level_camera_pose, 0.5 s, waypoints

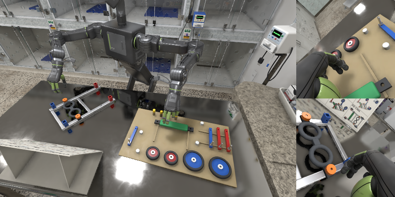R -554 636 757, 0 100 -3, -18 -2 -98, 44, tips 15 17 124, 24 76 125, 6 76 125, -10 41 66, -22 39 60. L 109 621 522, 0 100 0, 26 0 97, 74, tips 15 -2 124, 24 -91 126, 7 -91 125, -10 -40 66, -22 -39 60. Base. Camera 725, 1 69 73, 100 -1 0
R361659439500600497482498402044t500500500i500500500m500500500r500500500l500500500 L527655381500600500526500597074t500500500i500500500m500500500r500500500l500500500 B500500500

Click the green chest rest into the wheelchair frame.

R361659439500600498482498402044 L536659380500600500526500597074m500499500
